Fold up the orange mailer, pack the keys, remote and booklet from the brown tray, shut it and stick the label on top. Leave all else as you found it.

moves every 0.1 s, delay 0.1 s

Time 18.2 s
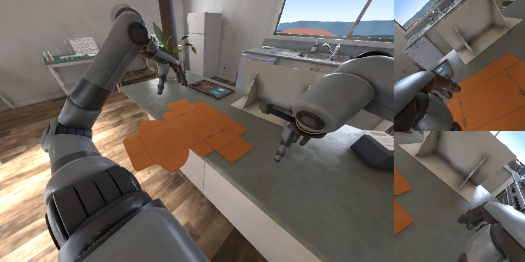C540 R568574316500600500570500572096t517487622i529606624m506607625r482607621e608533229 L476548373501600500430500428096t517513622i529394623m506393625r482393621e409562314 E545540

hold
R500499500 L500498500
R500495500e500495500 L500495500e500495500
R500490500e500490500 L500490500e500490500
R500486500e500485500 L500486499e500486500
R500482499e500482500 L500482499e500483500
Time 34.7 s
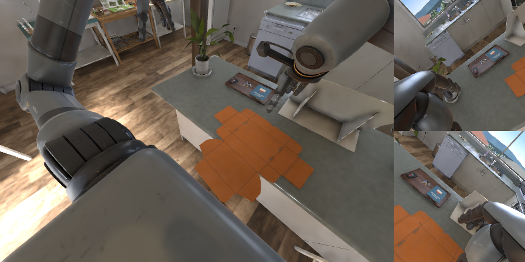C556 R562567324500600500565500576096t517487622i529606623m506607625r482607621e607526239 L466542375501600500435500424096t517513622i529394623m506393625r482393621e403556312 E541556

hold
B500500500 E497500
E479500
E449501
E416502
E390503
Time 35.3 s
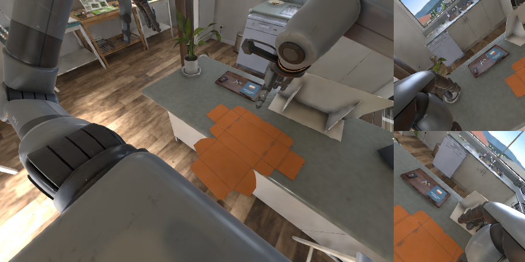C556 R550567331500600500555500583096t517487622i529606623m506607625r482607621e605526253 L448541370501600500445500416096t517513622i529394623m506393625r482393621e394556300 E534556

E378503
E383503
E405502
E440501
hold
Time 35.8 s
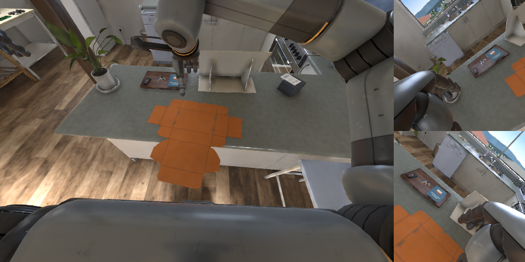C557 R484567342500600500499500600096t517487622i529606623m506607625r482607621e574526307 L379541317500600500501500400096t517513622i529394623m506393625r482393621e372555229 E500557

hold
hold
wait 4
Rt500497499i500504498m500501499
Rt500490495i501512494m500508496r500504498
Rt500482490i502518489m500513492r499512493
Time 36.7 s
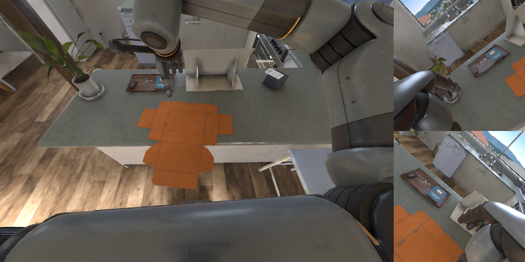C557 R477566340500600500493500600096t517487622i529606623m506607624r482607621e569526312 L373541309500600500508500400096t517513622i529394623m506393625r482393621e373555220 E496557

Rt500481487i503522484m500520486r498516490
Rt500486490m500514489r498516488
Rt500492493m500511491
Rr499508493
Rr499505495
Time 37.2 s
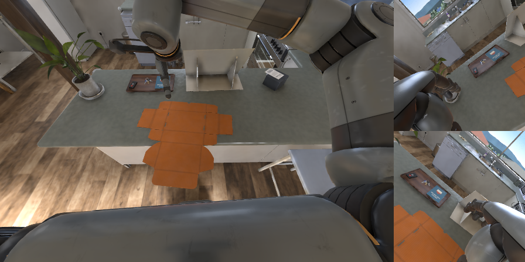C557 R477566340500600500493500600096t517465608i532629608m506628610r480625608e569526312 L373541309500600500508500400096t517513622i529394623m506393625r482393621e373555220 E496557

hold
R500501499
R498502497498499501500r500501500
R496505494496497501500
R493508491494495502500e500501500
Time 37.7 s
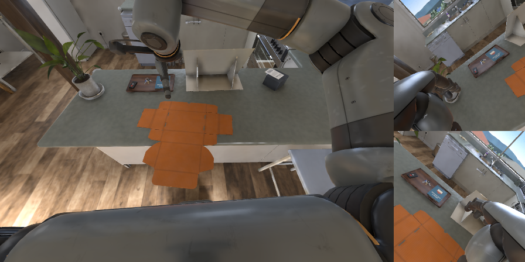C557 R477567340499600499492501600096t517463607i532630607m506631608r480631604e569526312 L373541309500600500508500400096t517513622i529394623m506393625r482393621e373555220 E496557

R491510488492494503500e500501500
R489510485490493505500e501502500
R486512481487493506500e501505501
R484512478485492507500e499508502
R482510475484491509500e502507501
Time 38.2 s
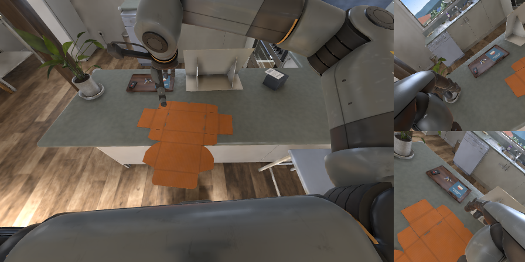C557 R471572332494598481480517596096t517463606i532630607m506631608r479631604e569527313 L373541309500600500508500400096t517513622i529394623m506393625r482393621e373555220 E496557

R480508474483491511500e502508501
R478505473482492514500e502509501
R476500473480494516500e503509501
R475495476479496518500e502510501
R474490481479498520500e502512501
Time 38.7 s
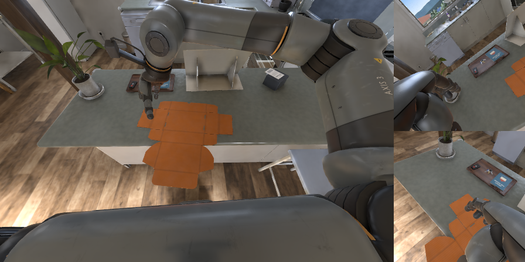C557 R459575316479583449459540582096t517463606i532630607m506631608r479631604e569532313 L373541309500600500508500400096t517513622i529394623m506393625r482393621e373555220 E496557

R473485487478501522500e502513501
R473482496478504523500e501514501
R473479507478509523500e503515501
R476479519478514523500e502514500 Le500500499
R479480529477518522500e503516500
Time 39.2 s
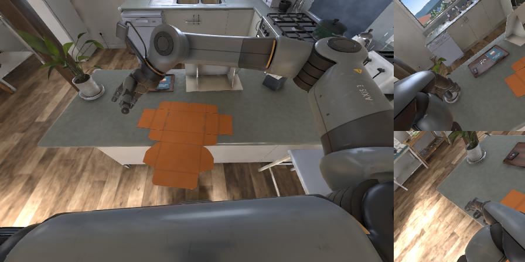C557 R443566311450543424443550565096t517463606i532630607m506631608r479631604e569539314 L373542309500600500508500400096t517513622i529394623m506393625r482393621e373556220 E496557

R482481535471521519500e501519500
R485483535462522516500e498524500
R488488537455523513500e498527499
R493496541451523512500e500529497
R497510546449522510500e499530496
